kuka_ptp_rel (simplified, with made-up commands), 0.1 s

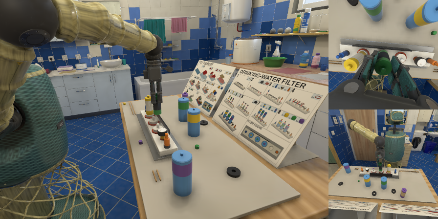R joints 132 27 63 104 -56 -78 63, 674 -19 172, 0 0 -100, 2 -100 0, 35. Torso joints 473. Base. Camera 671 -818 431, 4 93 -37, 100 -7 -5

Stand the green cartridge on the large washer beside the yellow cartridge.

PTP_REL {A1 0.33, A2 0.20, A3 -0.06, A4 0.75, A5 0.09, A6 0.23, A7 0.40}
GRIP(31.0)
